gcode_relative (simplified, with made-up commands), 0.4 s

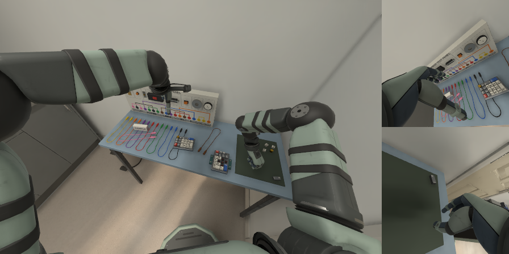R 402 -370 63, 6 3 -100, -92 -38 -7, 15, tips 12 20 105, 12 59 106, 6 37 62, -8 34 56. L 571 26 361, 0 0 -100, -100 0 0, 81, tips 13 10 103, 18 -89 104, 3 -89 105, -11 -90 102. Base. Camera 134 -12 685, 67 -9 -73, -13 -99 0

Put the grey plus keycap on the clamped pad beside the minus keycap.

T1 G91 G1 X-48.8 Y-80.2 Z-1.4 A-0.8 B2.3 C-21.2 S14.7
T2 G91 G1 X0.3 Y-0.2 Z-0.1
